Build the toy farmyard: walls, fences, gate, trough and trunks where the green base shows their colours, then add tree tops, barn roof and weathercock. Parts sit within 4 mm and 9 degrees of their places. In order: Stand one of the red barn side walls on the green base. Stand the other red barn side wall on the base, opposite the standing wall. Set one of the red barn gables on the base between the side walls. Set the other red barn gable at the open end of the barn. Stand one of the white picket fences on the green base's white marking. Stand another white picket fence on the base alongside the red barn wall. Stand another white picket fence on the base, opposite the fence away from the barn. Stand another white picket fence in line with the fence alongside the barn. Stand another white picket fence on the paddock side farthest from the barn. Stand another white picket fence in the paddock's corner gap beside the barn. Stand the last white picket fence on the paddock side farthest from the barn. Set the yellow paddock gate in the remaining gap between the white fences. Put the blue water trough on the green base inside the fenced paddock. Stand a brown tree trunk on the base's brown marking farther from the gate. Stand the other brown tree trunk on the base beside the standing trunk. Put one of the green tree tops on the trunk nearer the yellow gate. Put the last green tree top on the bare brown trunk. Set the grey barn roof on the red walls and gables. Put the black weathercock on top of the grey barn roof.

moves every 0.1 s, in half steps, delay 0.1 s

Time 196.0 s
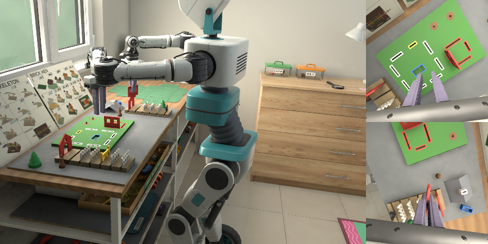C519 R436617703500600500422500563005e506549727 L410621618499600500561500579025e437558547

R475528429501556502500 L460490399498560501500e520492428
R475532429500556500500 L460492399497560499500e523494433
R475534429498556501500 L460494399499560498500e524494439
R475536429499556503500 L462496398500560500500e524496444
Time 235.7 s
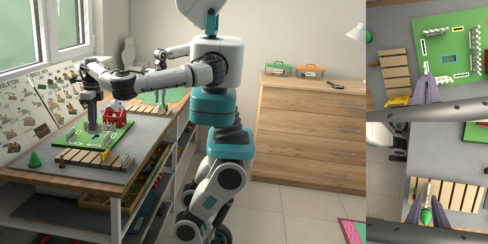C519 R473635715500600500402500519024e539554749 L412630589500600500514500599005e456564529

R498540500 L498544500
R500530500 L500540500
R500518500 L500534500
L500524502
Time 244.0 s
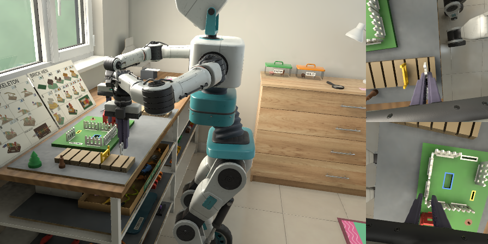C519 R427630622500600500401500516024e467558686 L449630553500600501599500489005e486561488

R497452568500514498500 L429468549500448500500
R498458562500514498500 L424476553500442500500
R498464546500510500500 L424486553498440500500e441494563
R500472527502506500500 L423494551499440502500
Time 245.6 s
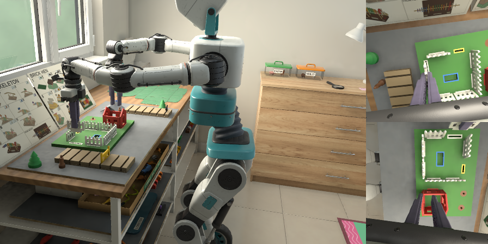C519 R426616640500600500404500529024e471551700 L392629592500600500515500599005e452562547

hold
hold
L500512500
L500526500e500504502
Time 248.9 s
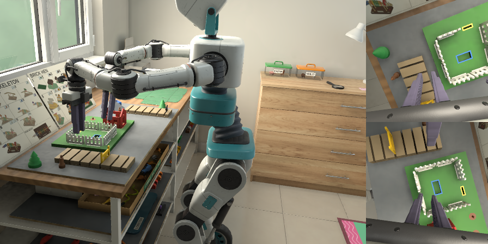C519 R420626612489598482415500553024e468557689 L403626573499600500538500593024e457562524

R495512477495506503500 L555486403500534498500e552490408
R498504490 L554486403500534498500
L554486405500534498500
L556488405500534498500
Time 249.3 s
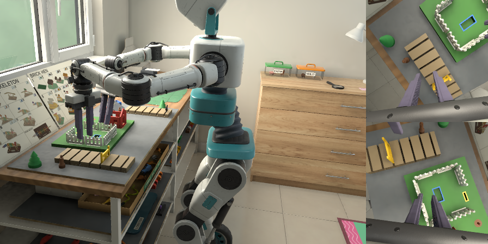C519 R419628607486597479418500557024e467559686 L415623552499600501560500580034e469560503

L554488403500534498500
L554488405500534498500
L554488405500534498500
L554488405500534498500
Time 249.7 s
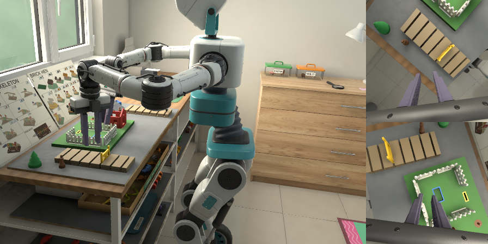C519 R419628607486597479418500557024e467559686 L427620531499600501579500562034e486558487

L551490408498532499500
L547490417498530499500
L538490434500524498500
L526492455500516498500
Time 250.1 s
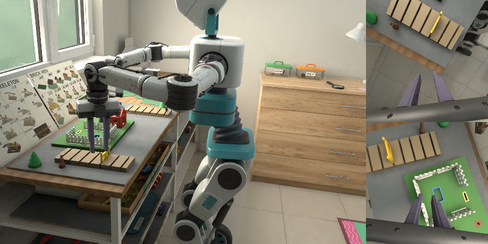C519 R419628607486597479418500557024e467559686 L438617512500600500591500542034e503555479

L515496474500510498500
L506498490
hold
hold
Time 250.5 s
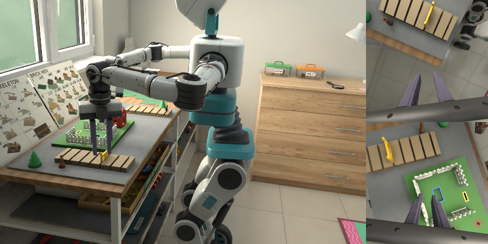C519 R419628607486597479418500557024e467559686 L440616507500600500593499536034e509554477

hold
hold
R500502500
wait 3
B500500504
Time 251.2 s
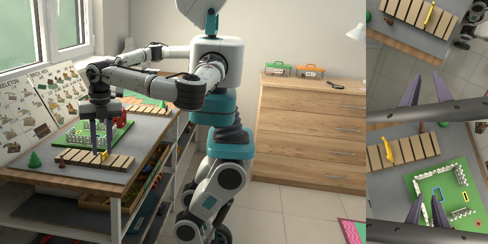C519 R419628607486597479418500557024e467560686 L440616507501600500593499536034e509554477

B500500515
B500500531
R501500496 L502500498 B500500546
B500500558
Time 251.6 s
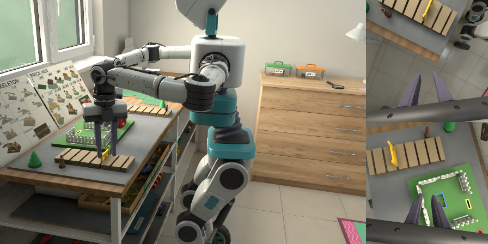C519 R419628599487597478414500551024e464560682 L447616501501600500591499542034e515554475

L502500498 B500500566
B500500569
B500500568
B500500563
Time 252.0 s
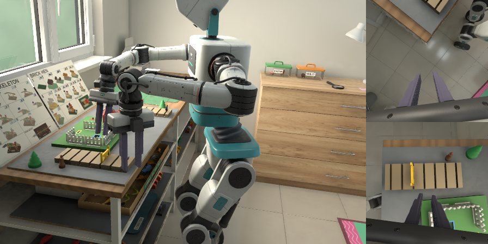C519 R424628573492597476406500533024e452560664 L471616482500600500581499559034e542554471

B500500553
B500500540
B500500525
L498500502 B500500510
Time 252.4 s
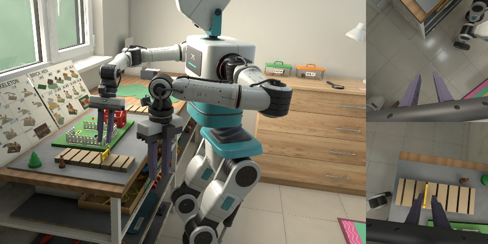C519 R431628555495597475402500519024e444560647 L491616472500600501571500571034e565553472

R500500502
L498500502
hold
R500500500
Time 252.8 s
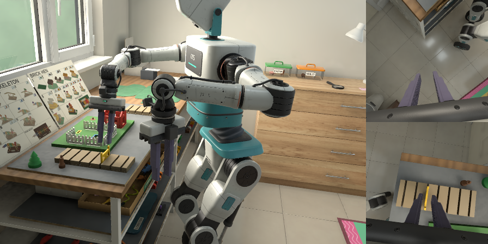C519 R431628554496597475402500518024e443560646 L492616472500600501570499571034e567554472

hold
hold
R500516500
R500532502
R500544502
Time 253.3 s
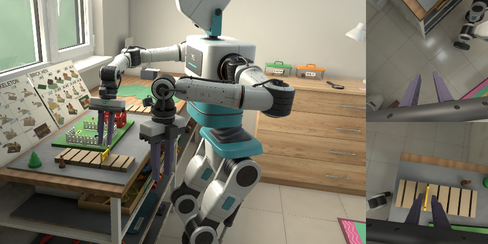C519 R431631554496597475402500518024e443560646 L492616472500600501570499571034e567554472

R500548500
R502546500
R500538500
R500526500
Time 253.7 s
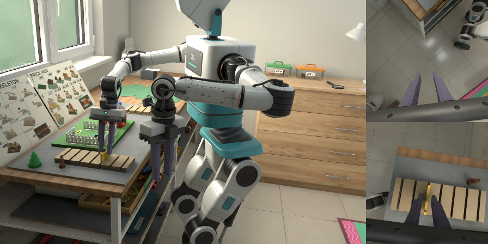C519 R432640555496597475402500518024e444565645 L492616472500600501570499571034e567554472

R500516500500502502500
R500508500
hold
hold
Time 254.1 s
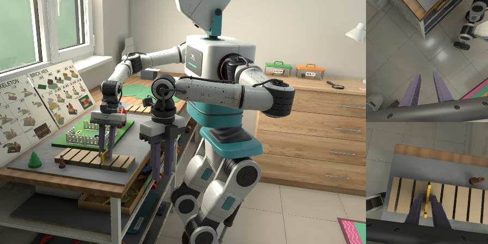C519 R432644555495597475402500519024e445567645 L492616472500600501570499571034e567554472

R500500500500500500476
hold
hold
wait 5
R500488500
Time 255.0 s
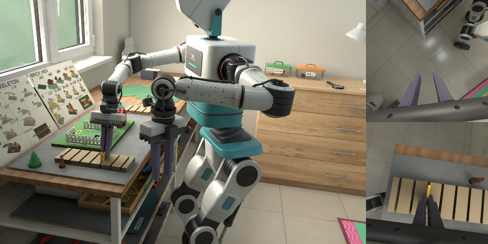C519 R432644555495597475402500519005e445567645 L492616472500600501570499571034e567554472

R500476500
R500466500
R500462502
R492458511
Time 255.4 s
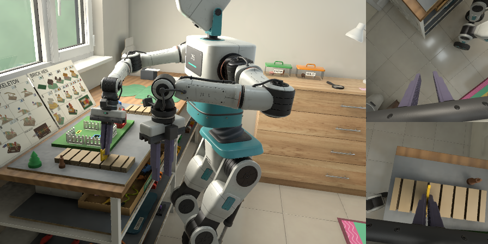C519 R432639555495597475402500519005e444565646 L492616472500600501570499571034e567554472

R483458525
R471460545500498498500
R459462563
R448466578
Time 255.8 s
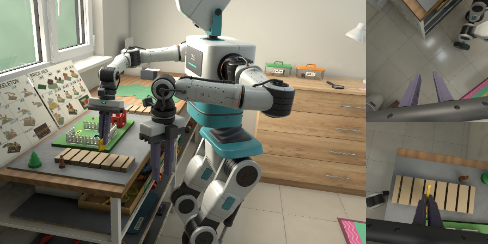C519 R428630560495597475402500518005e442561651 L492616472500600501570499571034e567554472

R444474587500498500500
R442482589
R440488588500498500500
R442496589
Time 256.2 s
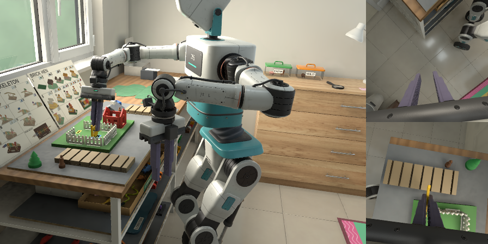C519 R416624578495597474402500517005e441558667 L492616472500600501570499571034e567554472

R442500589
R442502589502498500500
R442506590
R442508589500498500500
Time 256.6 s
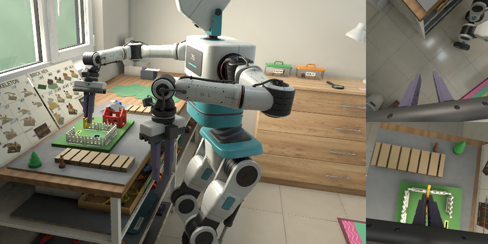C519 R403624597496597474401500516005e443558680 L492616472500600501570499571034e567554472

R442510587
R445512581
R451514572502498500500
R465514552
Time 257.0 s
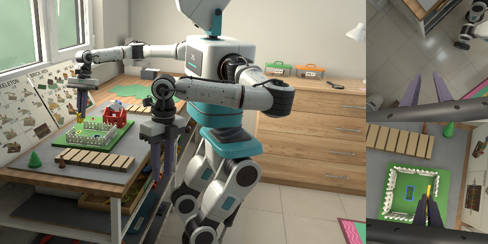C519 R390626616496596474401500515005e445559688 L492616472500600501570499571034e567554472

R479514533
R491508515
hold
hold
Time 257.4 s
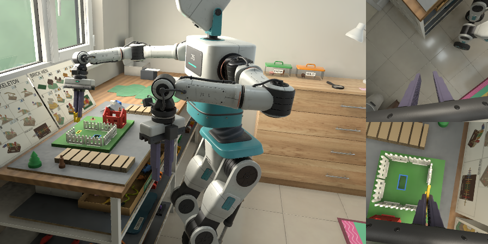C519 R385628624497597475401500514005e445560689 L492616472500600501570499571034e567554472

R500512500
R498528500
R498540500
R500544500
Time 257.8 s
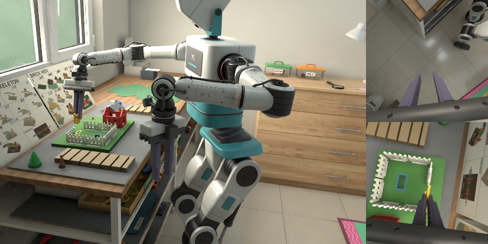C519 R385631624496597475401500514005e445562688 L492616472500600501570499571034e567554472

R500540502
R500532500
R500524500
R500518500
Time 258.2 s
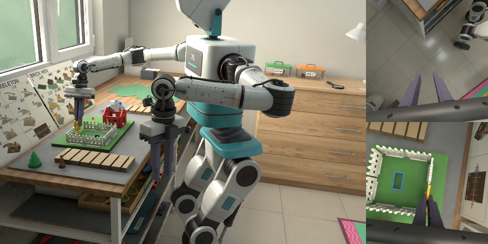C519 R385640624497597475401500514005e446565687 L492616472500600501570499571034e567554472

R500516500
R500516500
R500510500
hold
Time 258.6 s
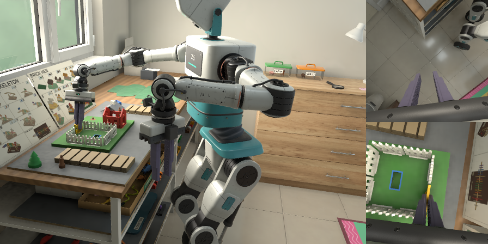C519 R385644624496597475401500514005e446567687 L492616472500600501570499571034e567554472

hold
R500502500500500500519
hold
hold
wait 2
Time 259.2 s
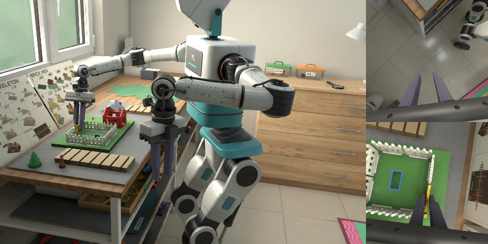C519 R385644625496597475401500514024e446567687 L492616472500600501570499571034e567554472

hold
R500490500
R500472500
R500456500
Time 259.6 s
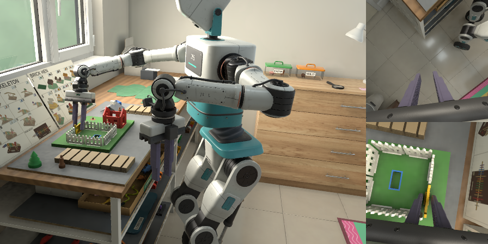C519 R385643624496597475401500514024e446567687 L492616472500600501570499571034e567554472

R500448500
R500450508500504500500
R504456521500510498500e506472524
R508464544502522498500
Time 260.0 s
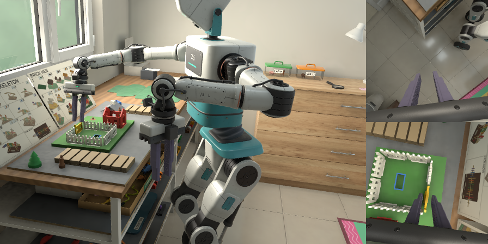C519 R385633625496597475401500515024e446563689 L492616472500600501570499571034e567554472

R511476569504536499500
R515486591505546497500
R516492605505552497500
R517496609507556497513
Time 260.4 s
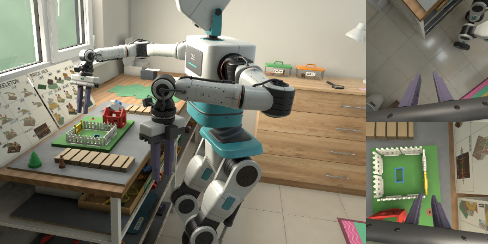C519 R387627639491597479408500539024e451558701 L492616472500600501570499571034e567553472

R519500612507558495500
R521502612505558493500
R521502612503558493500
R521502612503558494500
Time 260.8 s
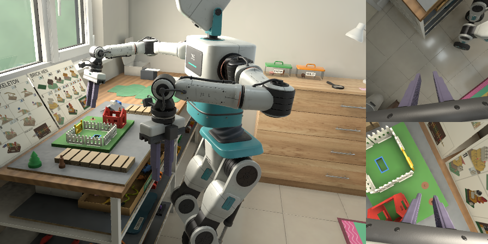C519 R391627663487598488433500574037e461556715 L492616472500600501570499571034e567553472

R521504610505558495500
R521506610503558493500
R521506610502556492500
R523504611502556492500
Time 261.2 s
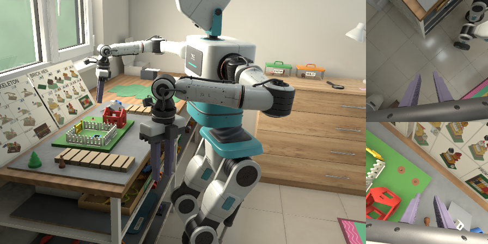C519 R395627688488599496471500596037e470556725 L492616472500600501570499571034e567553472

R523504611502558492500
R521506610501558494500
R522506608501558494500
R524508609499556494500
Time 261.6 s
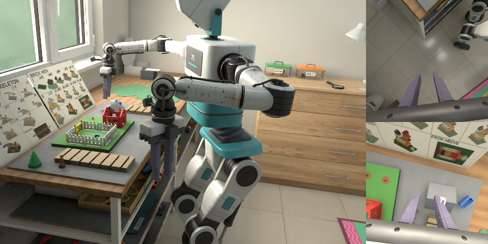C519 R400629712492600501515500599037e478555730 L492616472500600501570499571034e567553472

R524508609497556493500
R521510602497554493500
R518514593499550496500
R516518574499540496500
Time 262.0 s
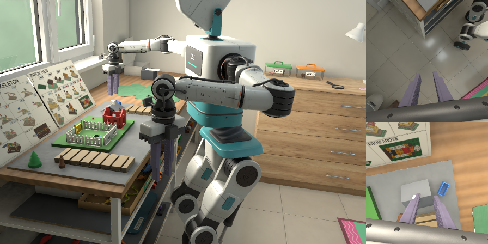C519 R405630736498600501555501584037e481555732 L492616472500600501570499571034e567553472

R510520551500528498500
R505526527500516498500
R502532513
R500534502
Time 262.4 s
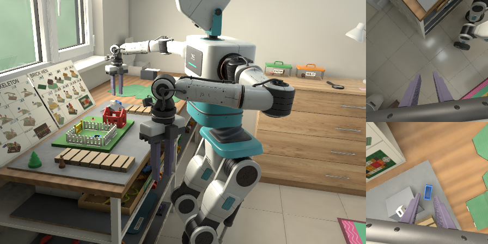C519 R407635748500600500572500569037e479556731 L492616472500600501570499571034e567553472

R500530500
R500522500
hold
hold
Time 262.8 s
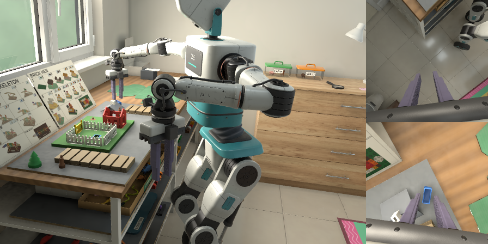C519 R407641748501600500573500569037e478558730 L492616472500600501570499571034e567553472

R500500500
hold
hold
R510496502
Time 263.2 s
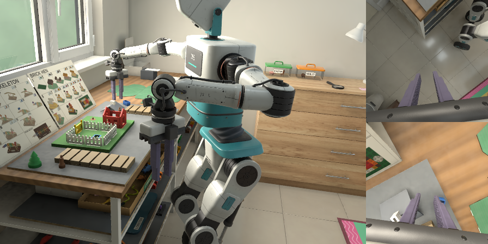C519 R407642748500600500573500569037e478558730 L492616472500600501570499571034e567553472

R524494505
R541494508500498502500
R553498508
R547504507
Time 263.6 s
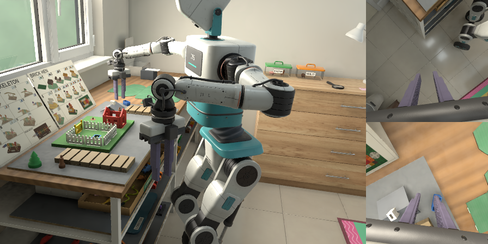C519 R412641749500600500572500569037e484556733 L492616472500600501570499571034e567553472

R531508506
R514506503
hold
hold
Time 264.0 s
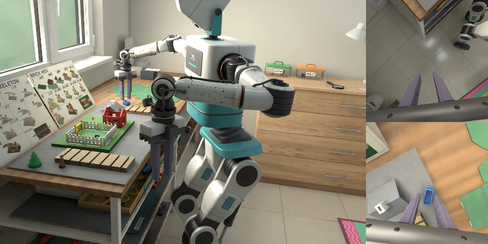C519 R419642750499600500572501569037e491554736 L492616472500600501570499571034e567553472

R504510501500502498500
R506518501500506498500
R504520501
R502518502
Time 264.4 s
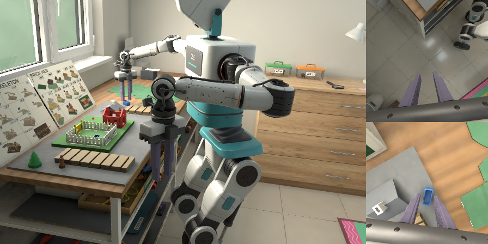C519 R420644750500600500573500568037e490554736 L492616472500600501570499571034e567553472

R500516500
R500514500
R500508500
hold
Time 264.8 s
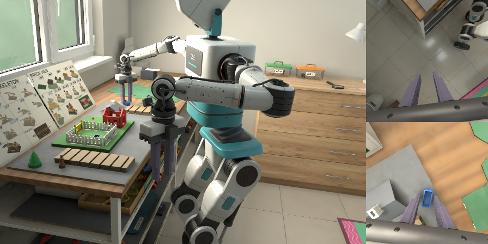C519 R420647751500600500574500568037e489555736 L492616472500600501570499571034e567553472

hold
R500500500500500500463
hold
hold
hold
